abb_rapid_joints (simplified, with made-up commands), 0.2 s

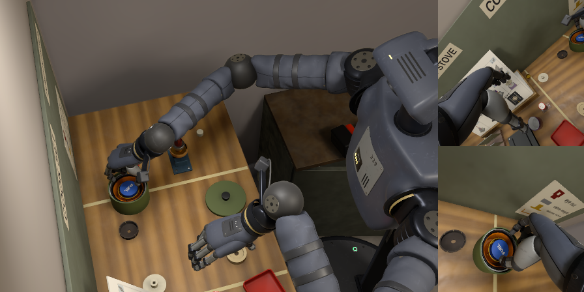R joints 72 26 -74 75 38 -76 65, 699 -163 96, 1 0 -100, 96 -29 2, 33, tips 15 13 124, 15 80 126, 6 43 74, -10 41 65, -22 40 58. L joints 100 52 -69 122 76 -98 66, 480 185 329, 0 0 -100, -100 0 0, 96, tips 15 12 123, 21 -106 124, 4 -106 125, -13 -107 122, -28 -104 102. Torso joints 703. Base. Camera 561 717 1425, -8 -58 -81, -99 12 1
T_ROB_R: MoveAbsJ [72.2,26.3,-73.5,74.7,38.5,-76.4,65.4], v10, fine, tool0;
T_ROB_R: g_MoveTo 33.3;
T_ROB_R: Set_thumb [15.3,13.4,124.3];
T_ROB_R: Set_index [15.4,80.1,125.6];
T_ROB_R: Set_middle [6.2,43.2,73.8];
T_ROB_R: Set_ring [-9.8,41.0,65.2];
T_ROB_R: Set_little [-21.9,39.7,58.3];
T_ROB_L: MoveAbsJ [99.8,51.9,-68.9,121.9,75.6,-97.9,66.0], v10, fine, tool0;
T_ROB_L: g_MoveTo 96.0;
T_ROB_L: Set_thumb [15.1,12.0,123.1];
T_ROB_L: Set_index [21.1,-105.7,124.2];
T_ROB_L: Set_middle [4.0,-106.2,125.3];
T_ROB_L: Set_ring [-12.5,-106.9,121.5];
T_ROB_L: Set_little [-28.1,-104.4,102.2];
Set_torso [703.3];
Set_base [0.0,0.0,0.0];

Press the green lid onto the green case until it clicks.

T_ROB_R: MoveAbsJ [72.3,26.3,-73.5,74.7,38.5,-76.5,65.3], v10, fine, tool0;
T_ROB_R: g_MoveTo 33.1;
T_ROB_R: Set_thumb [15.3,13.8,124.3];
T_ROB_R: Set_index [15.4,80.0,125.6];
T_ROB_R: Set_middle [6.2,43.5,73.2];
T_ROB_R: Set_ring [-9.8,40.1,65.8];
T_ROB_R: Set_little [-20.9,39.8,59.1];
